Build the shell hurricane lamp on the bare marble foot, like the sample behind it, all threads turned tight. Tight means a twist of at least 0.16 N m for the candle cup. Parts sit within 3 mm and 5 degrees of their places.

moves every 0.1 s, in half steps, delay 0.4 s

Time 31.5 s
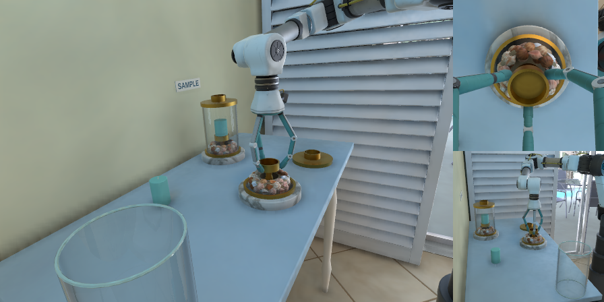C520 R520573413500600500521500402053t500466699i529516699m472516699e581472472

hold
R500496498500504500500
hold
hold
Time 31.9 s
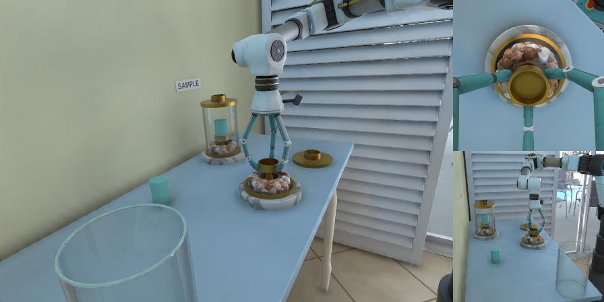C520 R520573413500600500457500410053t500466699i530515699m472516699e580472472

R502498498500498500500t500506499i492496499m506495499
R502498498500496500500t500499500i499500500m499500500
R504500498500492500500i501500500
R504500498500482500500t500498500i501500500m499501500
R504500498502444500500t500498500i502500500m499501500
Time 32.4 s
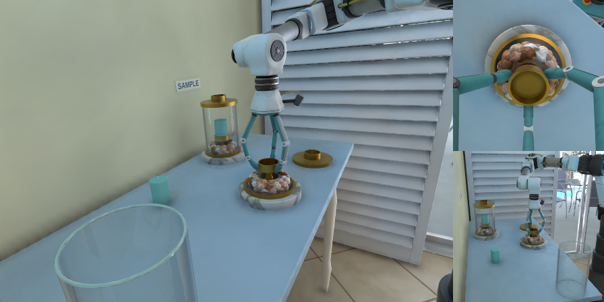C520 R520573413500600500453500412053t500466699i530515699m473516699e580472472

R504498498502404500500t500497500i502501500m498501500
R502498496502372500500i503501500m497502500e502498500
R502498496500360500500i502501500
R500498496500356500500i501501500m498502500
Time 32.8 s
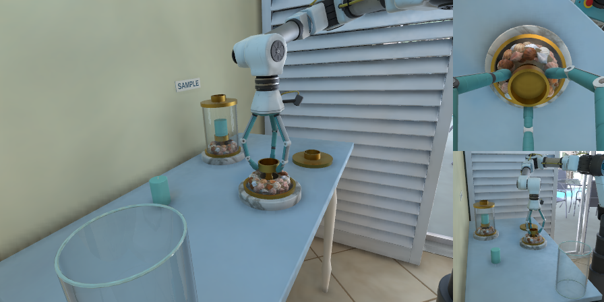C520 R520573413500600500459500409058t500464699i532517699m470517699e581472472

R502498498500356500500t500499500i500501500e504494500
R502498498500356500500i500502500m499501500
R502498498502356500500
R500496498502356500500
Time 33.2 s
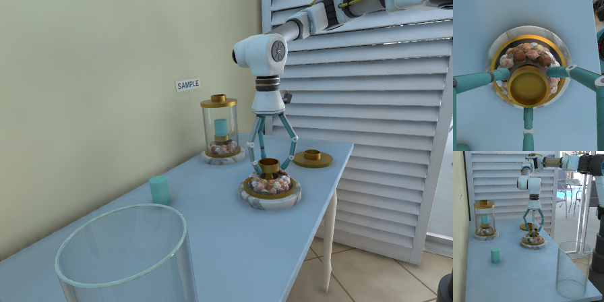C520 R520574413500600500528500404063t500462699i534518699m467519699e581472472

R502498498502356500500e504494502
R502498496500356500500
R502498496500356500500
R502498496500354500500
